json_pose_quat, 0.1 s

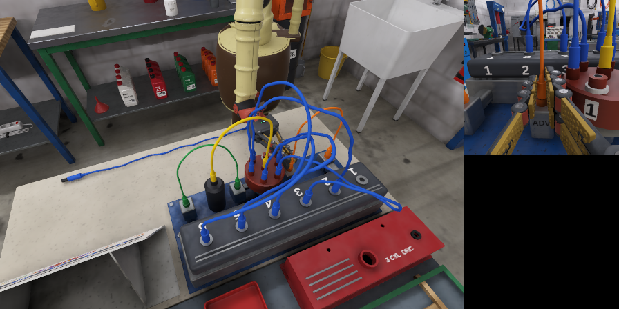R 712 91 98, 88 47 0, 47 -88 1, 12. Base. Camera 1178 -51 659, -65 -4 -76, -3 100 -2
{"arm": {"position": [0.712, 0.091, 0.098], "rotation": [0.167, -0.684, -0.173, -0.689], "gripper": 0.012}, "base": [0.000, 0.000, 0.000]}

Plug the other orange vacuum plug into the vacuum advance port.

{"arm": {"position": [0.712, 0.090, 0.100], "rotation": [0.169, -0.683, -0.171, -0.690], "gripper": 0.026}}
